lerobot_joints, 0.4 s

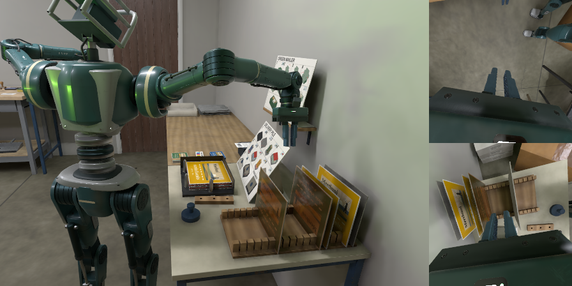R joints 59 134 -78 91 -82 88 119, 29 -697 345, -27 -8 -96, -34 94 1, 15. L joints 130 56 -124 104 -69 86 -50, 440 299 372, -1 0 -100, -100 1 1, 16. Torso joints 510. Base. Camera -866 -568 651, 93 14 -34, 16 -99 4
{"right_j1.pos": 58.5, "right_j2.pos": 134.1, "right_j3.pos": -77.6, "right_j4.pos": 90.9, "right_j5.pos": -82.5, "right_j6.pos": 87.5, "right_j7.pos": 119.1, "right_grip.pos": 14, "left_j1.pos": 129.8, "left_j2.pos": 56.3, "left_j3.pos": -124.1, "left_j4.pos": 103.7, "left_j5.pos": -69.4, "left_j6.pos": 86.0, "left_j7.pos": -50.2, "left_grip.pos": 14, "t1.pos": 509.9, "forward.pos": 0.0, "left.pos": 0.0, "turn_left.pos": 0.0}

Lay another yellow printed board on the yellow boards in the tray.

{"right_j1.pos": 58.8, "right_j2.pos": 131.4, "right_j3.pos": -78.8, "right_j4.pos": 85.1, "right_j5.pos": -82.7, "right_j6.pos": 86.1, "right_j7.pos": 115.9, "right_grip.pos": 14, "left_j1.pos": 129.8, "left_j2.pos": 56.2, "left_j3.pos": -124.1, "left_j4.pos": 103.7, "left_j5.pos": -69.3, "left_j6.pos": 86.1, "left_j7.pos": -50.1, "left_grip.pos": 14, "t1.pos": 509.9, "forward.pos": 0.0, "left.pos": -0.1, "turn_left.pos": 0.0}
